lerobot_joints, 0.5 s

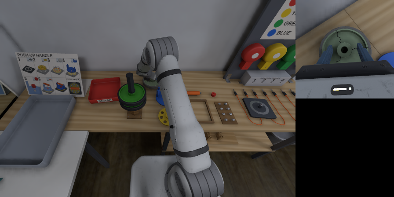R joints -17 53 88 -72 30 -70, 758 106 61, 55 -32 -77, -51 -86 0, 66. Torso joints 517. Base. Camera -1 150 742, 63 0 -78, -1 -100 0
{"j1.pos": -17.2, "j2.pos": 52.9, "j3.pos": 88.3, "j4.pos": -72.0, "j5.pos": 29.7, "j6.pos": -70.1, "grip.pos": 60, "t1.pos": 516.6, "forward.pos": 0.0, "left.pos": 0.0, "turn_left.pos": 0.0}

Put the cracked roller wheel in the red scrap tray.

{"j1.pos": -17.2, "j2.pos": 54.5, "j3.pos": 87.8, "j4.pos": -74.0, "j5.pos": 29.3, "j6.pos": -67.7, "grip.pos": 60, "t1.pos": 516.6, "forward.pos": 0.0, "left.pos": 0.0, "turn_left.pos": 0.0}
